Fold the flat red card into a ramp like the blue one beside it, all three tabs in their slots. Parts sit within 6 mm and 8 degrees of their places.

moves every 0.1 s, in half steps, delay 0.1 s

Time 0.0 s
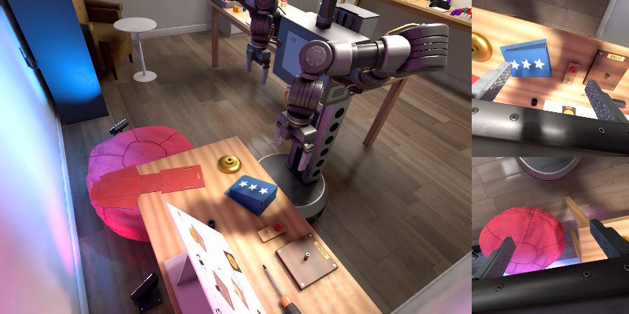C544 R525643521500600500550500414110e482558564 L547641399500600500550500414110e608559406

hold
R500496500 L500496500
R500486500e500486500 L500486500e500486500
R500472500e500472500 L500470500e500470500
R500456502e500456500 L500456502e500456500
R500446502e500450502 L500446502e500450502
R500440500e503446504 L500442502e501446504
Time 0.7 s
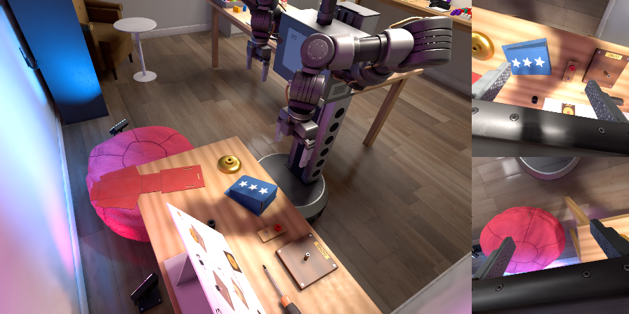C544 R525637521500600500550500414110e482551565 L547635399500600500550500414110e608552407

R500446500e502450502 L500446500e500450502
R500452500e500452500 L500452500e500452500
R500452500e500452500 L500450500e500452500
R500452500e500452500 L500452500e500452500
R500452502e500452500 L500452500e500452500
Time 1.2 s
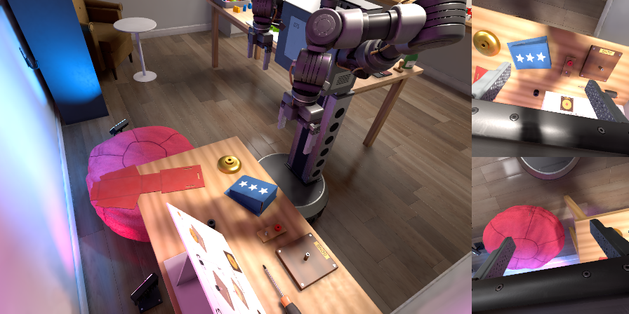C544 R525624521500600500550500414110e483539565 L547622399500600500550500414110e608540407

R500452502e500452500 L500452500e500452500
R500452500e500452500 L500452500e500452500
R500452500e500452500 L500452500e500452500
R500454500e500452498 L500454500e500454500
R500458500e499456496 L500458500e500456498
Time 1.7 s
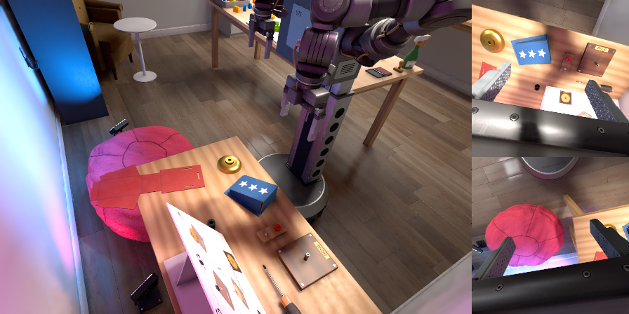C544 R525612521500600500550500414110e483527565 L547611399500600500550500414110e608529407

R500468500e497462492 L500468502e499462494
R500482500 L500482500
L500494500
R500500500
hold
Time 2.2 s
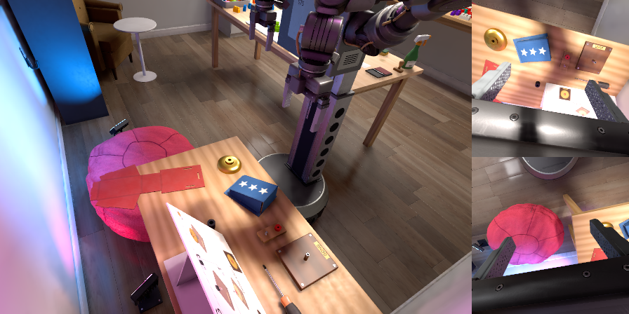C544 R525607521500600500550500414110e482522564 L547606399500600500550500414110e608524406

hold
hold
R493528481489522495460 L528492482498498502500
R484558458476546489460 L557488460497498505500e567492501
R477592439465574481460 L592486437497496508500e604488506
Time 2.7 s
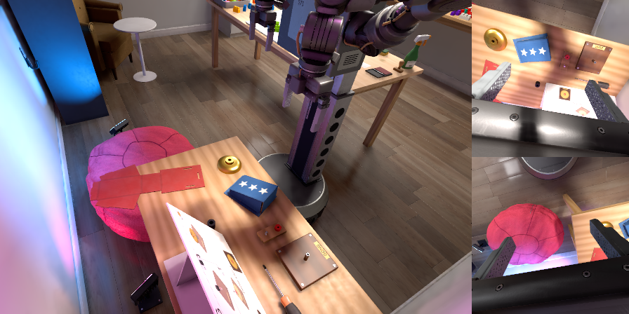C544 R525610519502600496543496410099e479528564 L550605397499600499551500414110e614524406

R476604431460592473460 L613488428497498510500e623490511
R479614436461602467472 L630500431500498514500e642514506
R482610446463604463500 L634520445502502516500e645534508
R486604460464602461500 L627550466509510519500e647574498
R490596469466600458500 L611578488513518520500e639620487
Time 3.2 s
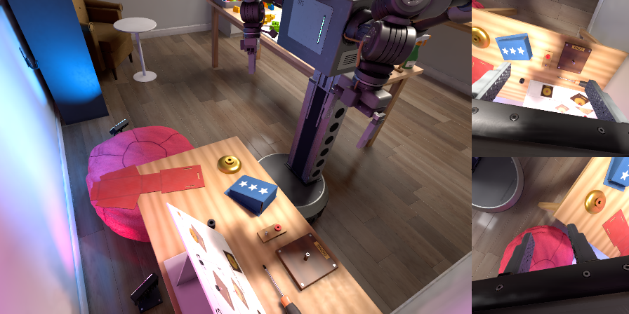C544 R520635505509592462466467412050e464559565 L578606382488599499551506414110e646529408

R492592485470600456500 L573606518517530524500
R494590497471600452500 L531624546520544526500
R498588512468602448500 L482624571518558526500
R497582525468598448500 L445610584514564526500
R498562529476578459500 L430578580509558523500
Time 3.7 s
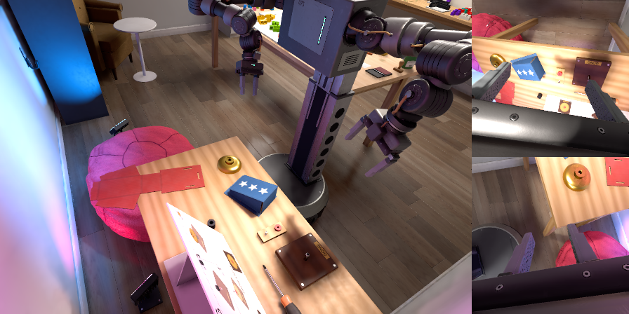C544 R519656503499577437405479476050e461594572 L587631391471593521517526405110e662561402

R499540524484552474500 L439552569504550518500e461648465
R502522516490534483500e510548525 L449534554502542514500e452644472
R506518511492526487500e506546529 L450528547500540514500e445606479
R501512508495516491500e508532525 L450518545495540511500e443552480
Re506518513 L452506545491542509500e445518481
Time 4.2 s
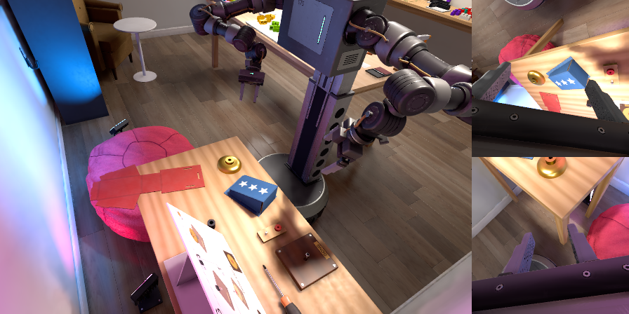C544 R519665507488571431401499516050e463608579 L573643405469588535475528407110e651588395

L455500543491542507500e445502481
L457500538491540507500e445498483
L457502538491542509500e439496482
L439498557487554510500e415496482
L418492580482568513500e378486479
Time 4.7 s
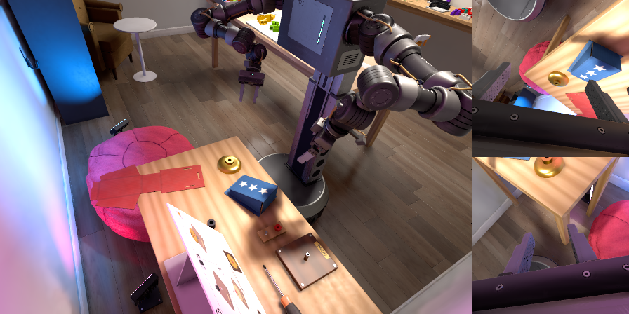C544 R519665508488571430401500517050e464610581 L561643417477590538438517423110e636588391

L405478600479566509500e350472483
R498500502 L406466608478556505500e342452496
L413456611480542501500e337426505
L418450610480536501500e340398524
L421448612480532501500e341380544
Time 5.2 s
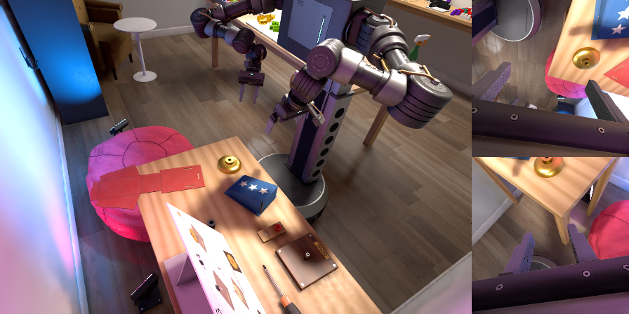C544 R518665508488571430401500517050e464609580 L541637439488594531412504453110e599574390

Re499492494 L419446612480532499500e344368568
L417446613482530499500e353360593
L417448613482530499500e364370612
L419448612482530499500e374392625
L419448612482532501500e388404641
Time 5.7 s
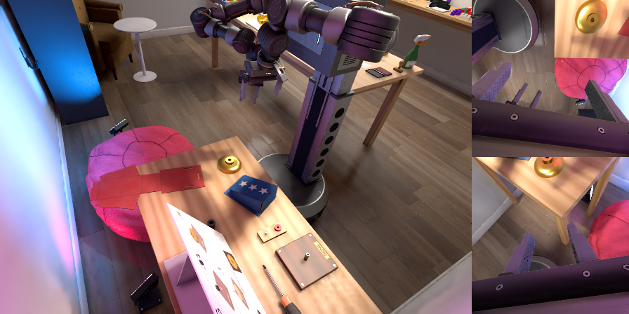C544 R518665508488571430401500517050e464609580 L522625465496598517403500477110e564544413

L419446612482532501500e402416649
L418446610480532501500e415430657
L419448612480532499500e431436669
L418448610480532499500e449436683
L427454599484528500500e467450668
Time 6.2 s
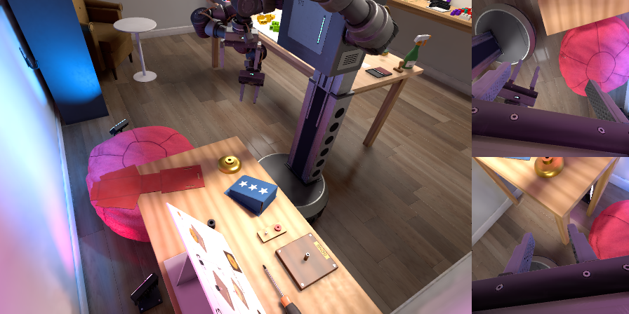C544 R519665508488571430401500517050e464609581 L502612491499600501400499504110e544526452

L441462581486522502500
L464478549492514501500
L485488520
hold
hold
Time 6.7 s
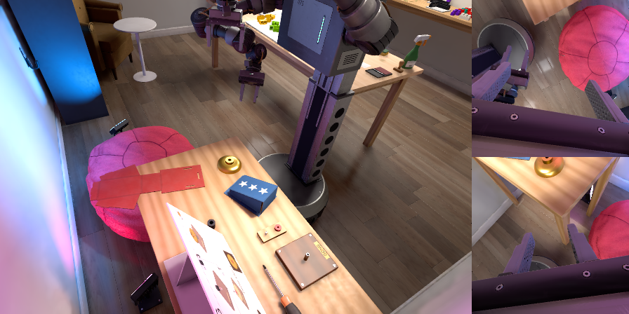C544 R519665508488571430401500516050e464609581 L492606505499600493401500517110e541522472

hold
B500500501
B501500505
B501500513
B502500522
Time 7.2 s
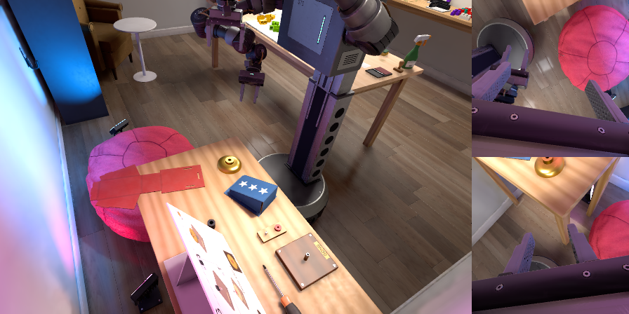C544 R519665507489570430401500515050e463609579 L492606504499600493401500515110e542522470

L501500494 B502500530
R502500498 L501500496 B503500537
B504500544
B505500551
R500500498 L500500498 B505500558
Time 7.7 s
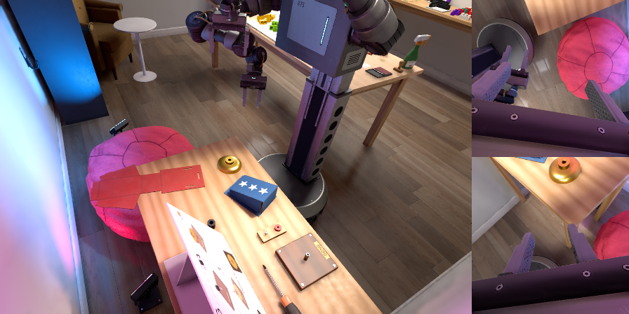C544 R524665495499570429400500501050e459609558 L498606488500600493400500501110e553522462

B506500563
L504500497 B506500568
B507500573
R502500500 B507501578
B507501581
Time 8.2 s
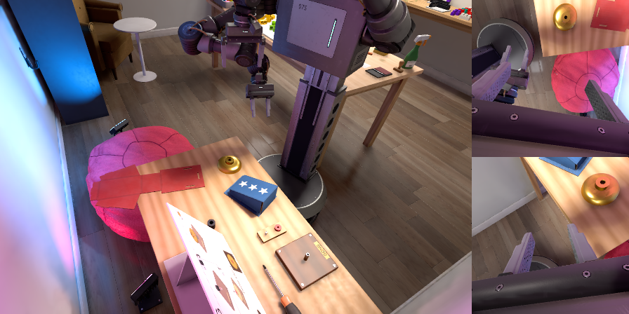C544 R537665475517571431403500476050e458609520 L514606462502600493403500476110e573522451

B507501584
B508501585
L502498500 B508501587
B508501588
B508501587
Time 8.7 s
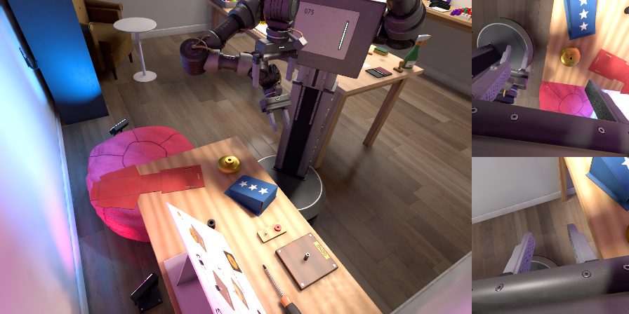C544 R557665459535571439413500450050e471609475 L539606440504600494413500450110e601522445

B508501586
B507501584
B507501581
B507501579
B507501575
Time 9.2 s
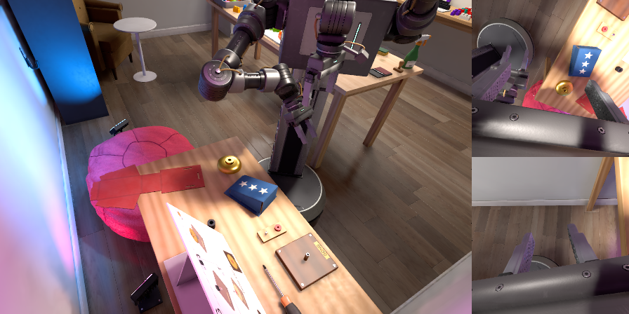C544 R583665448552571452432500426050e495609438 L571606424505600495432500426110e629522447

B506501571
B505501565
B505501558
B505501553
L498500500 B504501545
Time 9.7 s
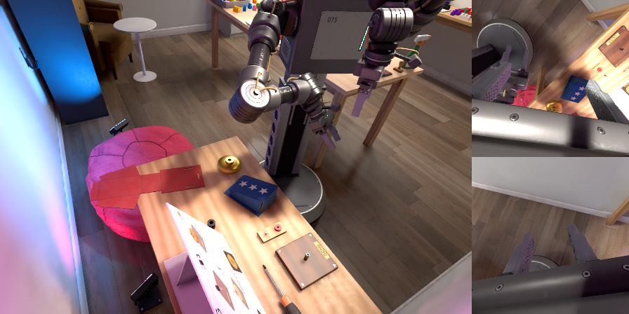C544 R606665445562571466452500412050e521609415 L599606419506600497452500412110e649522455

B503501539
B503501532
R498498500 B502501524
B501500516
L496500501 B500500508
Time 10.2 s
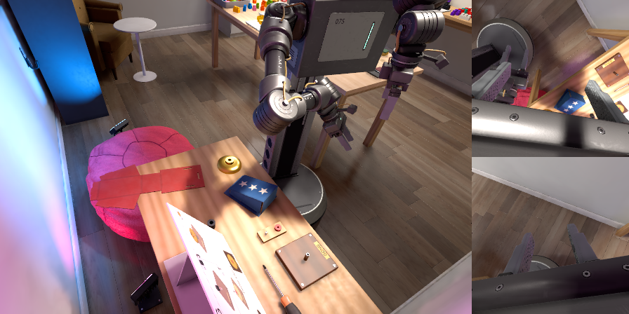C544 R617665445566571474463500407050e534609407 L614606419506600497463500407110e657522460

B503500500
R498500500 B510500490
B519500479
L501502494 B528500467
R499502494 B536499456
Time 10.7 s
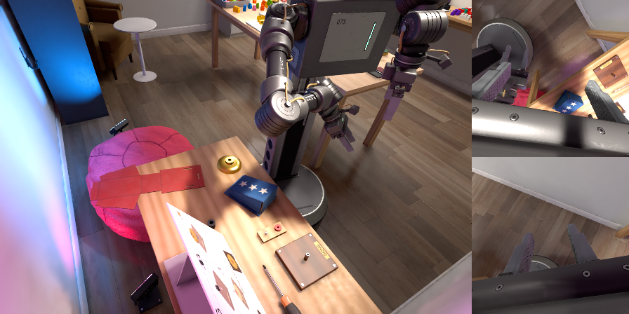C544 R615665439565570471460500408050e531609403 L611606412506600497460500409110e656522451

L497502494 B544498447
B551497440
R498500498500502500500 B558496434
L498500498 B564495428
B568495425
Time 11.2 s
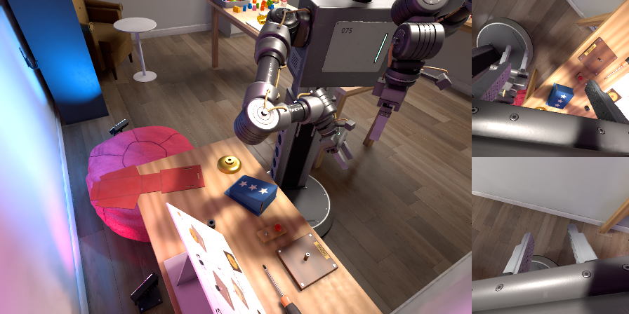C544 R603665413558570459443500418050e513607391 L594606388506600496443500418110e643522414

R498502498 B571494422
B572494421
B573494421
B573494423
B571494424
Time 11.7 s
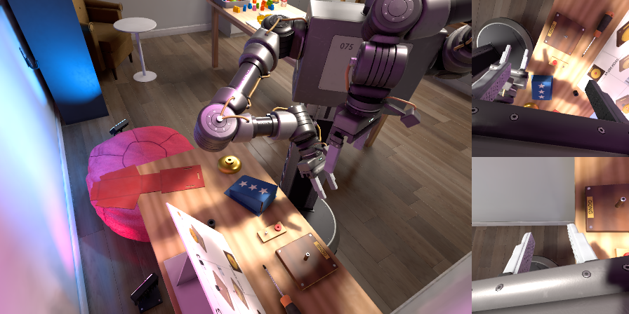C544 R572665376543571444420500440050e483607383 L556606354504600495421500439110e614522368

B569494427
B565495432
R498500502 B560496439
B554496445
B547497451
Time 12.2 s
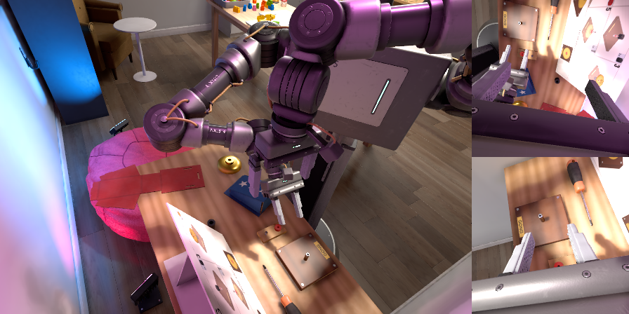C544 R543665355529571435409500459050e456608383 L522606337503600494409500459110e579522336

L505498503 B539497459
B531498468
B523498477
R504498501 B514499488
R506498501500498500500 L506498501 B505499494
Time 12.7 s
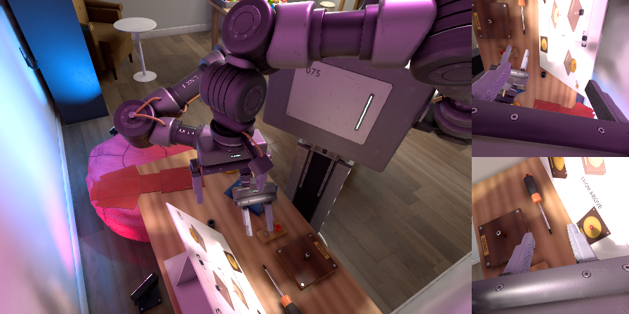C544 R525665346521571432404500471050e444608384 L502606332502600494404500471110e562522324

B500499495
B499499488
B500499479
B500499471
R496502499 B500499466
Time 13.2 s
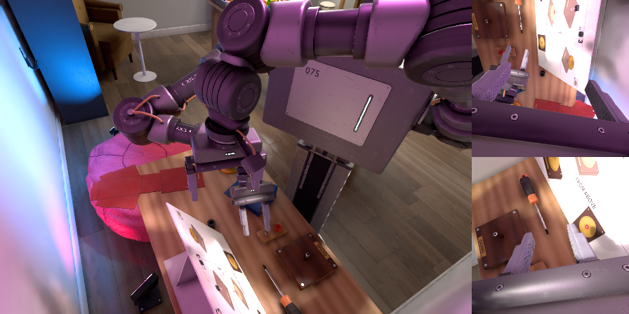C544 R523665348518571432403500474050e442609392 L500606334502600493403500474110e557522324

R498500500 L498500500 B500499461
B500499455
L501498504 B500499449
B500499444
B500499438
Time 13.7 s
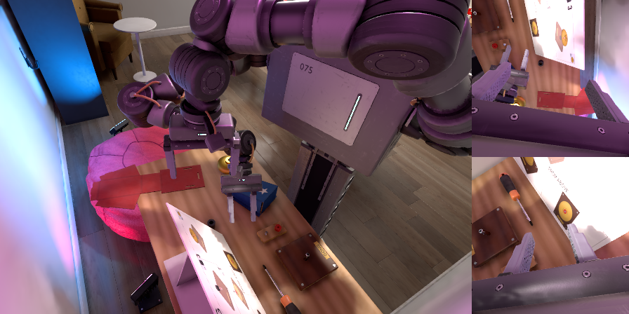C544 R512665358508571430401500489050e439609416 L487606348501600493401500490110e541522330

R498500502500502500500 B499499434
B499499429
B499499425
B500499420
B500499418
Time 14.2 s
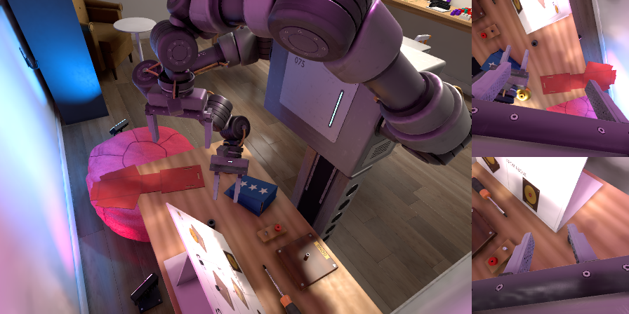C544 R499665376489571430401500516050e443608451 L472606373499600493401500515110e520522342

L498500502 B499499417
B499499415
B499498412
B499498410
B499498411
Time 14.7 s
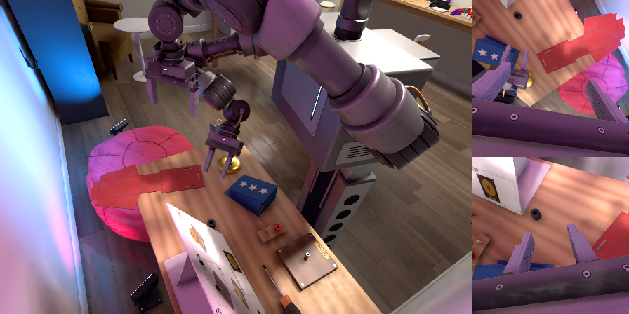C544 R489665403468571437411500545050e459608491 L463606408497600494410500544110e499522364

B499498410
R500500500 B499498412
B499498414
B499498415
B499498417
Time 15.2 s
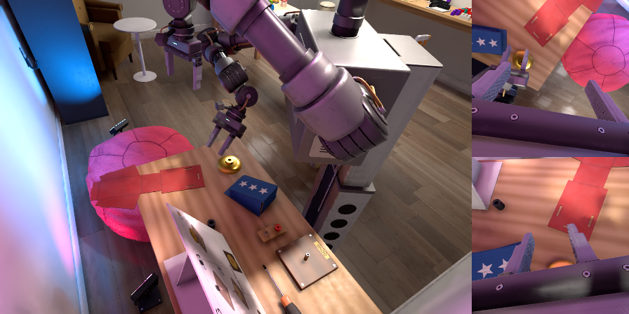C544 R489665432450571450429500571050e488608525 L466606445495600495429500570110e486522392

B499498421
B499498424
B499498428
B499498432
B499498438
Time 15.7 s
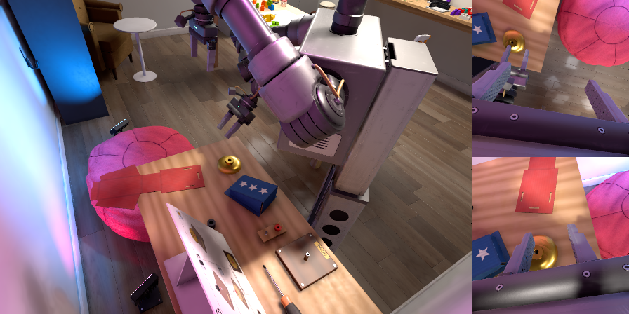C544 R496665456438571465451500587050e520608545 L477606475494600496451500587110e482522417

R500500498 L500500498 B499498443
B499498450
B499498456
B499498462
L498500498 B499498468
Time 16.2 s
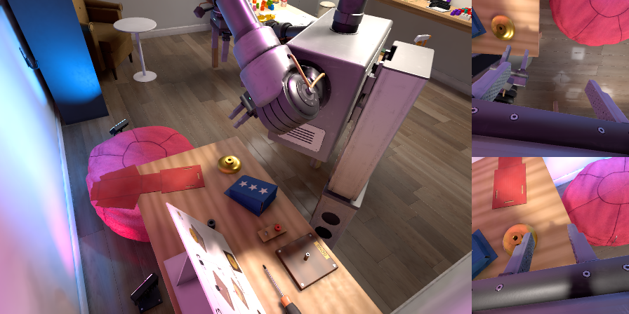C544 R504665471433571478469500595050e543608554 L489606493493600498468500595110e483522435

B498498474
R498500498 B498498481
B498498487
R499500496500498500500 L499498496
R500500498
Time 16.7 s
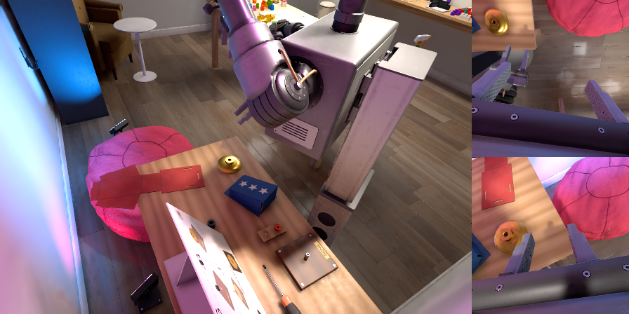C544 R508665476431571483475500597050e551608555 L495606499493600498475500597110e484522440

hold
L500500500
hold
hold
R494504485500498500500 L475508477 B500500500
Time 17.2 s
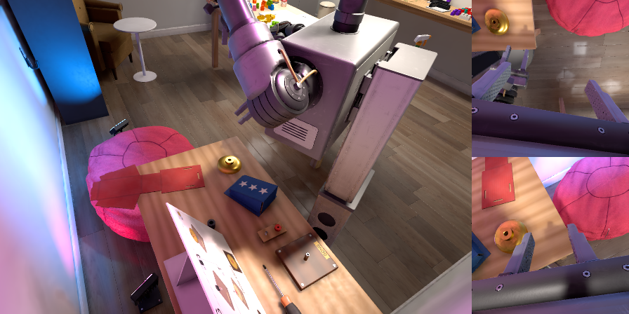C544 R508665476432571482475500597050e552609556 L495606499493600498475500597110e484522440

R487510465498496502500 L447516453
R476516445496496503500 L413524423
R471520433496496503500 L394530408
R470518427497496505500 L387534399e406508408
R472520427499496504500 L387534397500498500500
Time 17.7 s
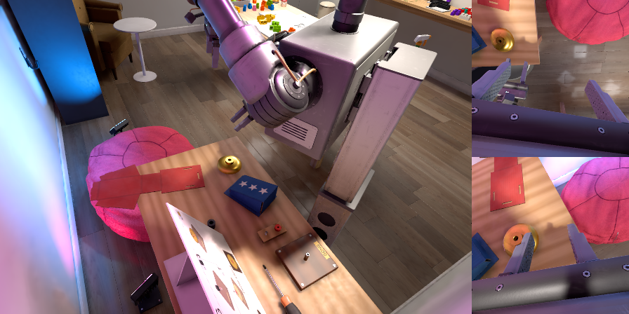C544 R503669464431569478471502596050e550622547 L476611482493600499475500597110e466524425

R474520431499496504500e526596444 L391534398
R472518429e528594440 L389534400
R472522431498500502500e528582442 L387534399
R470520431e497548446 L387534399
R470522431e470522448 L387534397
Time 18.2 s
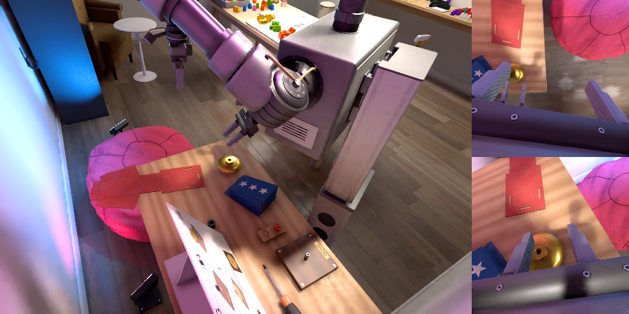C544 R497675447430567477470502595050e554641533 L449620458494600499474500597110e449529401

R470524431502502500500 L387534399
R474526433504504497500 L387534401
R479530436503504495500 L387536401
R484528446503504495500 L389540400500498502500e469548420
R488524459503502495500 L391548402
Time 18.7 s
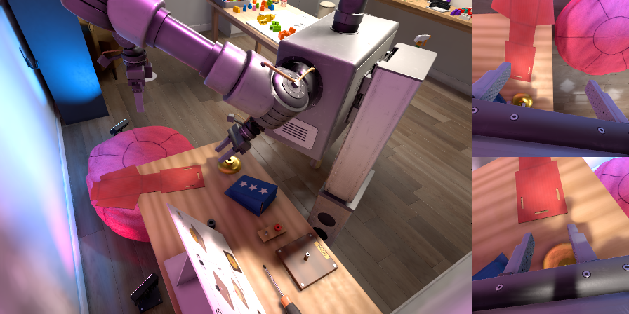C544 R491681432431570480473500596050e546645518 L422628434494600499474500597110e441537379

R495514478 L396562407
R499506492 L401578413e475574449
L410594422e472590461
L419608428e474600469
L429618437e479602477
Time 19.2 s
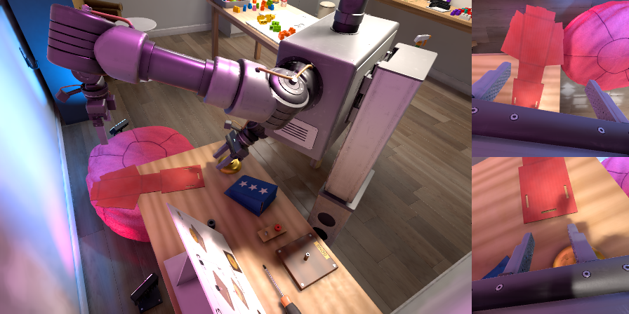C544 R490683429432571481473500596050e545647514 L398650412494600498474500596110e435555367

L435628442e482604490
L440634446e488600502
Re508506499 L443628453500500502500e492598515
L452612460
L462582471
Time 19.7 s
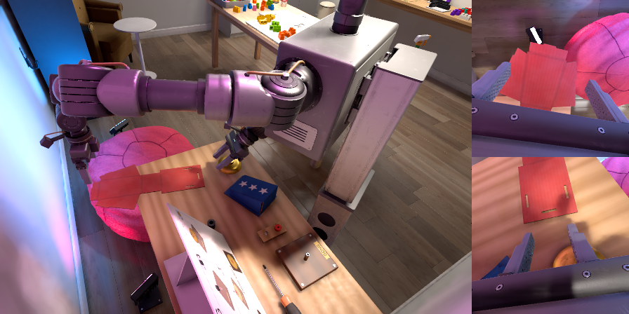C544 R490683429432571481473500596050e546648514 L385677401494600498473501596110e432579368

L478548485
hold
hold
hold
hold
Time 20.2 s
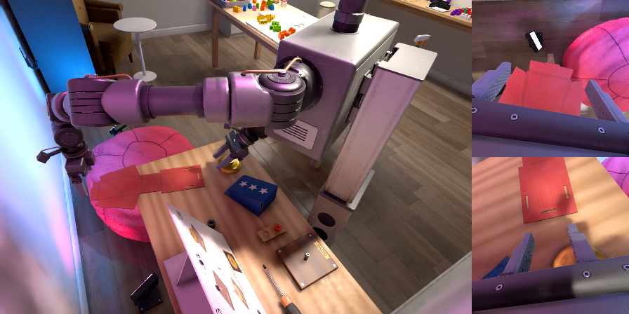C544 R490683429432571481473500596050e546647514 L383683399493600498474500596110e432583369

L500500502
hold
L501500504
hold
hold
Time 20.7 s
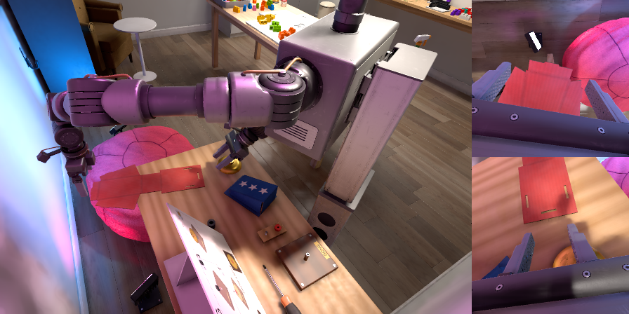C544 R490683429432571481473500596050e546647514 L383683399493600498474500596110e432583370

hold
L502534502
R500502500 L503564504
R498504500 L503580504500500498500
R496504499 L500570502499500496500
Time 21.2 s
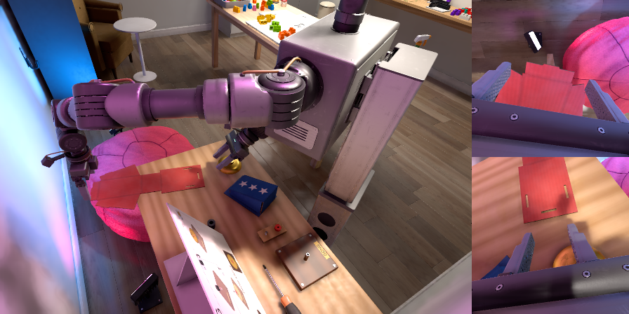C544 R490683429432571481473500596050e546647514 L383694400494600498474500596110e432590373

R496504499 L502552502501500496500
R496506499 L506536501501500496500
R496508499 L510520503501500496500
R494510497 L517512506501500496500
R493510495 L525506507501500496500
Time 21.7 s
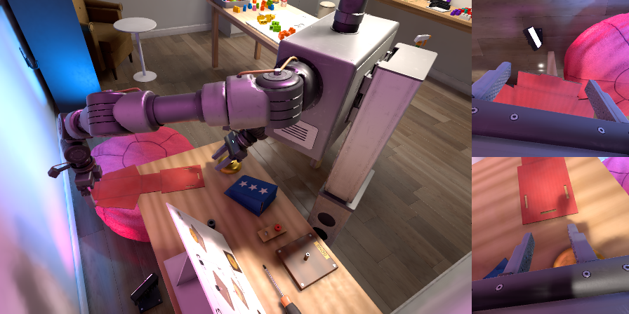C544 R489685428432571481473500596050e544645514 L385701400498600499474500596110e433597378

R491510495 L529500506501500496500
R491512495 L533498507503500492500
R492514497 L534500509503500492500
R490514497 L534500509503500492500
R490518497 L531500508501500494500
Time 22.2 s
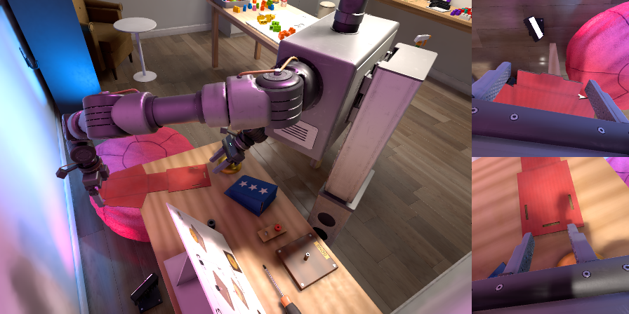C544 R486688428432571481473500596050e541644513 L393702403504600501474500596110e433596374

R483528494 L525500505501500494500
R479540493 L519500505501500494500
R483544494
R492538499
R498522500
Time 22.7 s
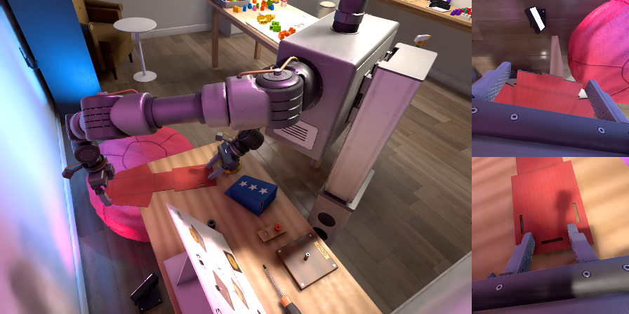C544 R483695426431570481473500596050e538641511 L396702403507600502474500596110e433596373

hold
hold
hold
hold
L502500502
R501516504501500496500 L504498501
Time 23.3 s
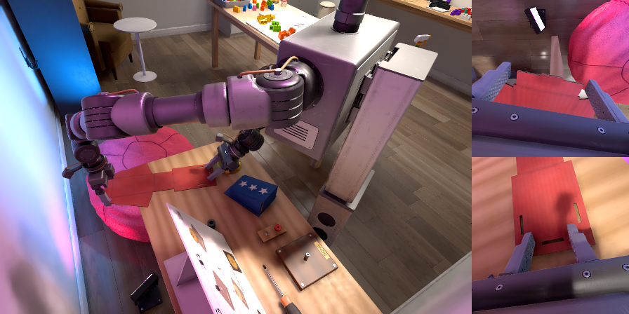C544 R482695426431569481473500596050e537640511 L396702403507600502474500596110e433596373

L506492501500500498500
L508486503501500496500
L511472505503500490500
L513456506504500485500
L519440507506500483500
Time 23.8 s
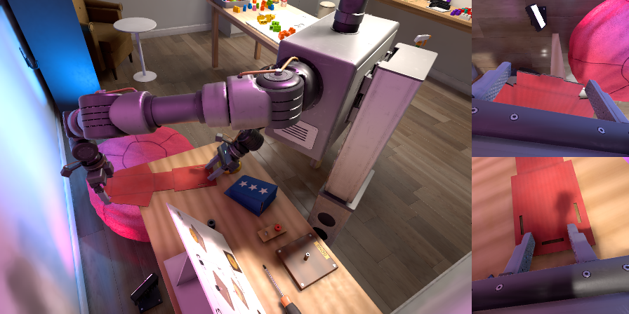C544 R482696426431570481473500596050e537641511 L396697403511599503473500596110e433593373

L526430511506500483500
L536424513506500483500
L547422516504500483500
L557426516502500486500e498448468
L563434519503500490500
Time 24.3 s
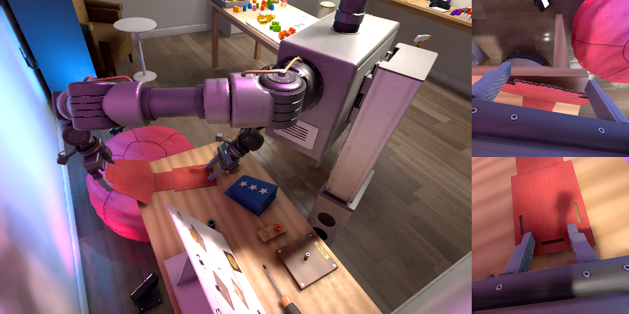C544 R483696426431570481473500596050e537641511 L404679406522597506474500596109e432582367

L571442520502500498500
R500516502 L574448522499500504500
L582458523497500508500
L588468526497500508500
L595480527497500510500
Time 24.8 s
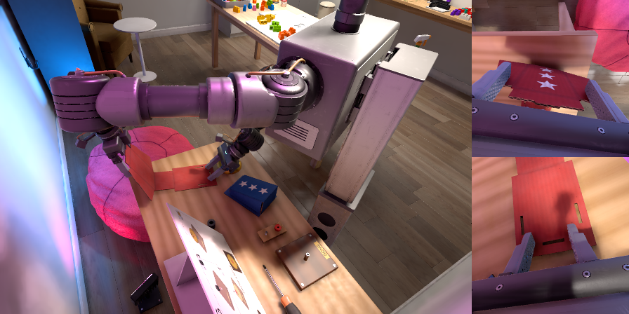C544 R482695426431570481473500596050e537641511 L423667411519598505474500596110e433575356

L599494529495500511500
L603512528495500511500e497500521
L603528530497500510500
L597546527499500508500
L588558524499500504500
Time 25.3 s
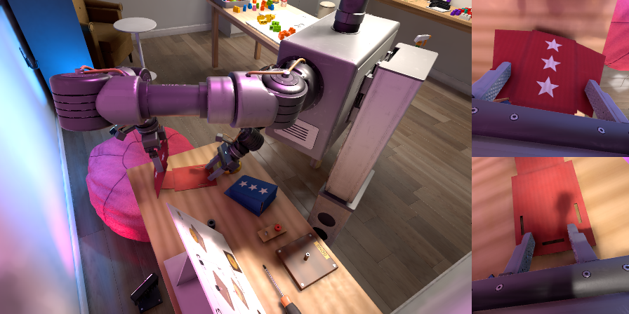C544 R483695426431570481473500596050e537640511 L447671417509600503474500596110e433577361

L565558517
L544548512
L519528507
L500504502
L471472494
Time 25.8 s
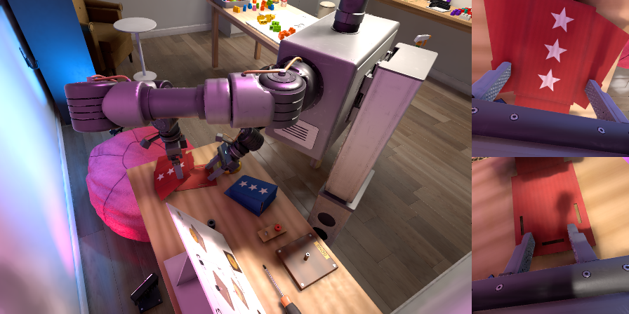C544 R482695426431570481473500596050e537640511 L457679420509600502473500596110e432584367

L445446485
L414436478501500496500
L393442471501500492500
L374462467502500488500
L370484466504500487500e505480477
